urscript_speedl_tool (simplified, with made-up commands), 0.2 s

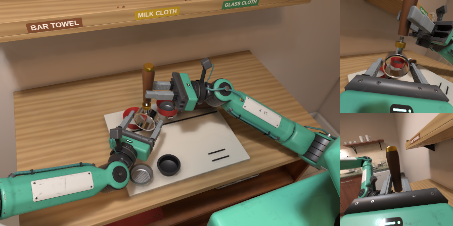R -14 526 569, -96 -17 -21, -21 1 98, 25. L -20 640 561, 36 1 93, 93 -1 -36, 81. Base. Camera 759, 6 73 68, 100 -8 0

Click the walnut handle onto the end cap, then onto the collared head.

right: speedl(in_tool([-0.027, 0.001, -0.002, 0.00, 0.00, 0.00]), a=5)
right: rq_move(255)
left: speedl(in_tool([0.000, 0.000, 0.000, 0.00, 0.00, 0.00]), a=5)
left: rq_move(91)
set_base([0.000, 0.000, 0.00])
